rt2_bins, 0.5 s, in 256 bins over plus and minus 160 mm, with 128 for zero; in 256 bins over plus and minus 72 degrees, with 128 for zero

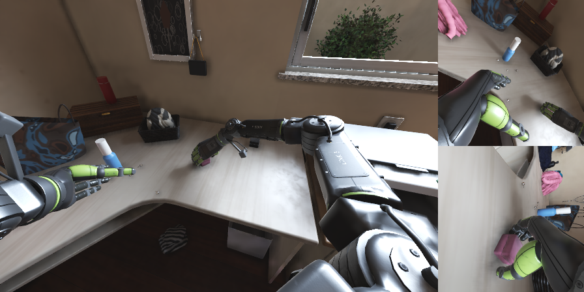R 608 -239 24, 51 4 -86, -13 99 -3, 71, tips 15 4 125, 21 90 126, 4 89 125, -12 91 122, -27 91 108. L 446 55 248, 36 -78 -51, -74 -57 36, 96, tips 15 12 123, 21 -106 124, 4 -106 125, -13 -107 122, -28 -104 102. Head -28 38. Camera 99 -41 529, 69 -37 -62, -47 -88 0

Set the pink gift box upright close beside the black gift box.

0 128 128 128 128 128 128 169 128 131 128 128 122 128 128 124 128 128 122 128 128 121 128 128 128 128 128 128 128 0 128 128 128 128 128 128 128 128 128 128 128 128 128 128 128 128 128
